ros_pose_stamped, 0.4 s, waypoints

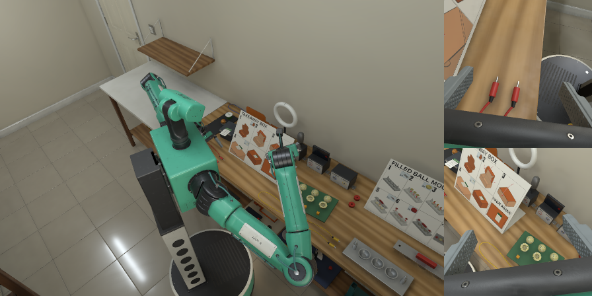R 435 -186 1327, 45 68 -58, 89 -36 28, 110. L 288 372 909, 27 -73 -63, -94 -35 0, 110. Base. Camera -69 -954 2247, 21 69 -69, 91 -40 -12
right_pose: {position: {x: 0.4354, y: -0.1859, z: 1.3269}, orientation: {x: -0.700, y: -0.547, z: -0.436, w: 0.143}}
right_gripper: {position: 0.1100}
left_pose: {position: {x: 0.2875, y: 0.3724, z: 0.9094}, orientation: {x: 0.742, y: -0.515, z: 0.353, w: 0.246}}
left_gripper: {position: 0.1100}
base: {forward: 0.0000, left: 0.0000, turn_left: 0.000}

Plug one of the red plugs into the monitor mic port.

right_pose: {position: {x: 0.4354, y: -0.1860, z: 1.3266}, orientation: {x: -0.700, y: -0.547, z: -0.437, w: 0.142}}
left_pose: {position: {x: 0.2661, y: 0.3971, z: 0.8937}, orientation: {x: 0.768, y: -0.507, z: 0.325, w: 0.221}}
base: {forward: 0.0002, left: 0.0001, turn_left: 0.000}
